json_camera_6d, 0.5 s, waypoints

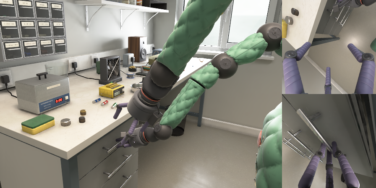R -99 229 1023, -77 33 55, -42 -91 -4, 19. L -47 118 708, -45 71 54, 84 12 53, 102. Camera 559, 2 -95 -31
{"right": {"position": [-0.099, 0.229, 1.023], "rotation": [-0.485, 0.262, -0.834, -0.419, -0.907, -0.041], "gripper": 0.019}, "left": {"position": [-0.047, 0.118, 0.708], "rotation": [-0.312, -0.690, 0.653, 0.837, 0.125, 0.532], "gripper": 0.102}}

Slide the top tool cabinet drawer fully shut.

{"right": {"position": [-0.104, 0.227, 1.024], "rotation": [-0.482, 0.265, -0.835, -0.419, -0.907, -0.046], "gripper": 0.044}, "left": {"position": [-0.048, 0.118, 0.708], "rotation": [-0.299, -0.695, 0.654, 0.844, 0.128, 0.521], "gripper": 0.102}}
